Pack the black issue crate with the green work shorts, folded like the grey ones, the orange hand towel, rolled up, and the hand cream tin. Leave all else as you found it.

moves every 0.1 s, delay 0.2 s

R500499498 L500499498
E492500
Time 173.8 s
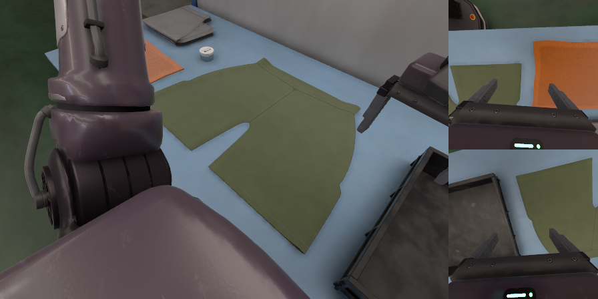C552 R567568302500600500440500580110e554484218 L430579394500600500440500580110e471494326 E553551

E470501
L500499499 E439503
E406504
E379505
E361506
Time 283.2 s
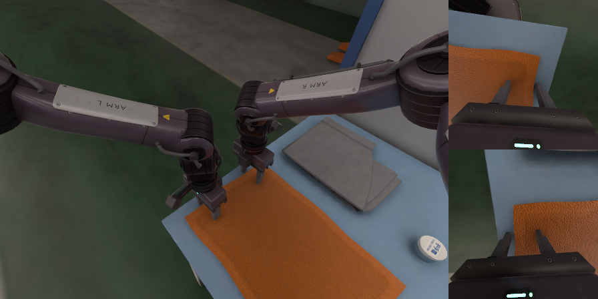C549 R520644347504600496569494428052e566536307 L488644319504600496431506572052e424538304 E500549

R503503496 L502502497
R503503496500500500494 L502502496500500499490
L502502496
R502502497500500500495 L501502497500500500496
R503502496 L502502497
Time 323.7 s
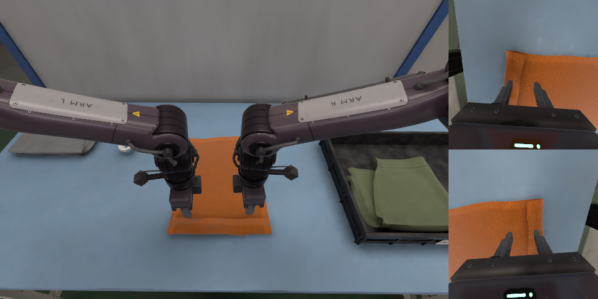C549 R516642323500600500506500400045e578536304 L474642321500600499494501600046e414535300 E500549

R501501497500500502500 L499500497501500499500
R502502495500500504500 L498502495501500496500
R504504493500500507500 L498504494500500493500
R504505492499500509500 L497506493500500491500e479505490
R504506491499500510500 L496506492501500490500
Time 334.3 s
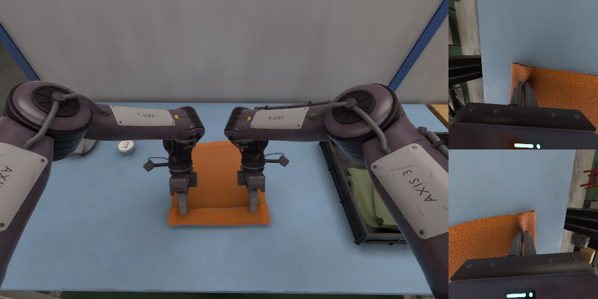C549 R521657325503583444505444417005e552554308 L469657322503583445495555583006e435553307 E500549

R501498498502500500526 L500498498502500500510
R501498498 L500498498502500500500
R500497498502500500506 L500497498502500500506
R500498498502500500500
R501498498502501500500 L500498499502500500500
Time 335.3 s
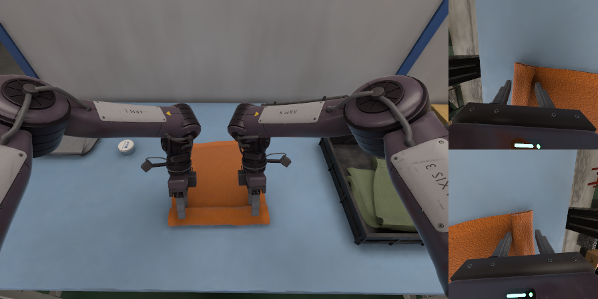C549 R521655325503587450505450414050e558551309 L469655322502587451495549587050e430550306 E500549

R500493499510500501500 L500493500510500500500
R500495499508501503500 L501496499508499498500
R500498499506501505503 L500498498506499496503
R501499497506501508500 L500498498507499492500
R501499496507502511506 L500498497509498490506
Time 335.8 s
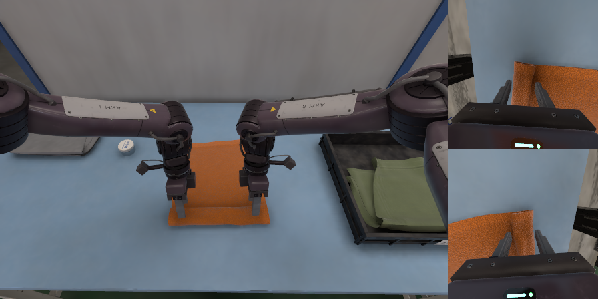C549 R522652325500594467506467406050e571546308 L469652323503594467495533594050e419546304 E500549

R500498495508502513500 L500498495509498489500
R500497494509502512503e535502485 L501498495509498488509
R500497495508502512500e533502484 L501498496510498488500
R500497496508502512503e531504482 L500497496510498489503e471504479
R500498496508502512500e531505481 L500497496509498489500e473503479
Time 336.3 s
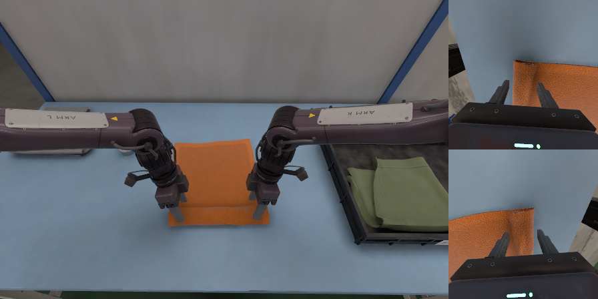C549 R522652324481596480508482402059e589547301 L469652321521596483497519598059e402547295 E500549

R501497496508502512503 L500497496509498489503e475505477
R501498496507502510500 L500498497507498491500
R501498497505501507500 L500498498505499494500
L500499499503499497500
hold
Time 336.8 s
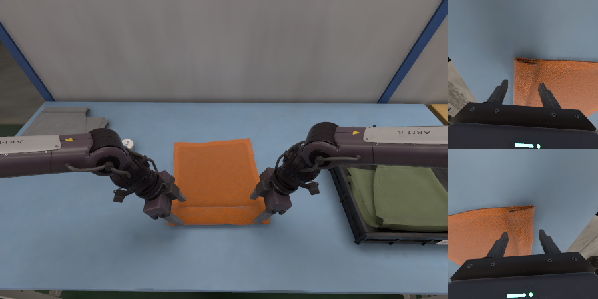C549 R522650322460591496506498400065e606549291 L469650320540591500495502600065e387549282 E500549

R499500499
L500499498
hold
R500499498500501500493 L500499498500500500493
R500499497501501498500 L501500497501500502500
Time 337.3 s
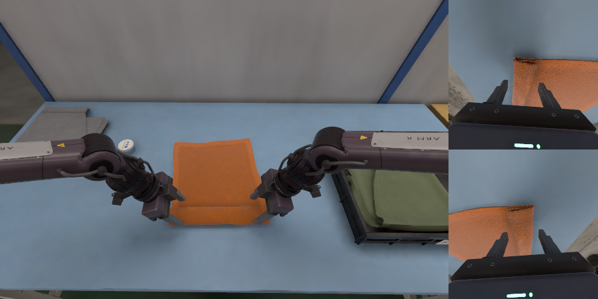C549 R522650322457590497506500400065e607550289 L469650320543590503494500600065e386550280 E500549

R500500495503500496486 L501500495502500505486
R500500492505501493500 L502500492504500508500
R500501490506502490478 L502501491505499510478
R499502490506502488500 L502501491505498512500
R499502492506501487493 L502501492506498514493
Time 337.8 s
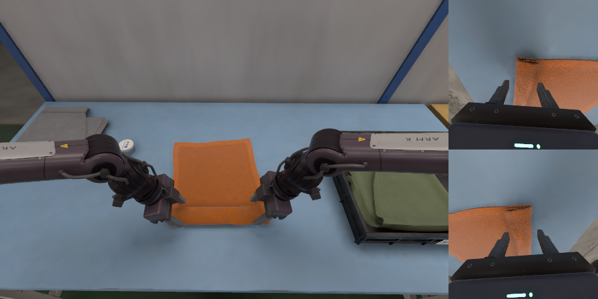C549 R522650320463593501505504400052e607549290 L469650318536593506494496600052e387549282 E500549

R500502495507501487500 L501502495506499514500
R501502496507502487500 L500503497506499513500e528494523
R502503498507502487500 L499503497506499513500
R502504499507501488500 L498504498505499513500
R501509501505501492500e474501513 L499509501503499509500
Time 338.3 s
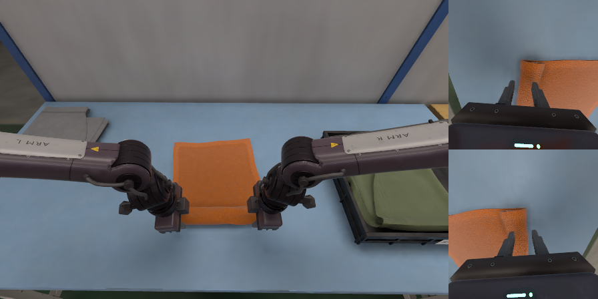C549 R521652317486598514504515401036e595547298 L470652315513598517494484599036e398547292 E500549

R500514503502501496495 L500514503502499504495
R500515503 L499515503
R500513502501500500489 L499512502501500500489
R500507499503500500500 L500506499503500500500
R500501497505500501495 L501501497505500500495
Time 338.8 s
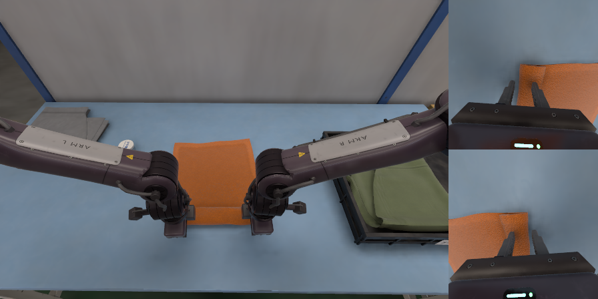C549 R522658318499598522505522402036e585549304 L469658316499598522495478597036e408549299 E500549

R500499496507500501500 L501499496506500500500
R501499496507500500494 L500499496506500500494
R500499497506500500500 L500500497507500500500
R500499497506500500493 L500500497507500501493
R500500497507500500493 L500499497506500501493
